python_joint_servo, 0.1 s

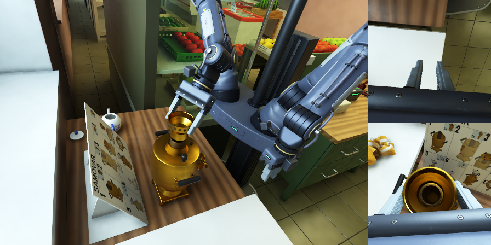R joints -26 39 21 99 -71 45 -104, 507 72 355, 57 12 -81, 20 -98 0, 83. L joints 9 10 -11 129 -29 38 81, 307 316 244, -1 0 -100, -98 21 1, 24. Torso joints 573. Base. Camera 834 453 752, -53 -59 -61, -80 58 14
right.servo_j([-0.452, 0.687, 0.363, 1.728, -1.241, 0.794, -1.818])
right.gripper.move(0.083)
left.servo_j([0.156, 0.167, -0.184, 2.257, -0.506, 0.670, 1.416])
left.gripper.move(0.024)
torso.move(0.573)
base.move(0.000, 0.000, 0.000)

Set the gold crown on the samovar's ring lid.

right.servo_j([-0.454, 0.700, 0.350, 1.735, -1.262, 0.778, -1.796])
right.gripper.move(0.073)
left.servo_j([0.156, 0.168, -0.184, 2.257, -0.506, 0.670, 1.416])
